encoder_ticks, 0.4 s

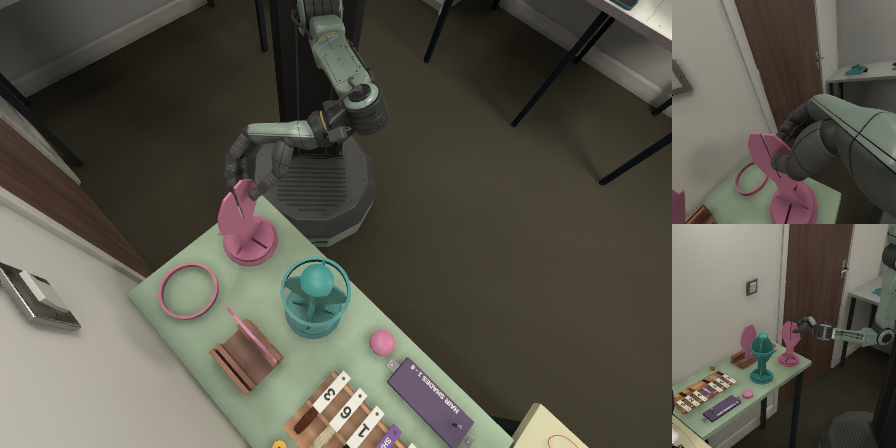R joints -14 -7 113 -67 -97 133, 496 -137 224, 64 -47 -61, -49 -86 15, 22, tips 21 35 148, 31 77 149, 5 75 149, -16 71 144. Torso joints 727. Base. Camera 832 -22 824, -39 8 -92, 2 100 8
1887,1972,3331,1281,947,3566,22,21,35,148,31,77,149,5,75,149,-16,71,144,727,0,0,2048

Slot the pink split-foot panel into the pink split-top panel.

1870,1961,3358,1275,925,3557,26,19,33,148,28,79,149,5,79,150,-16,79,146,727,0,0,2048
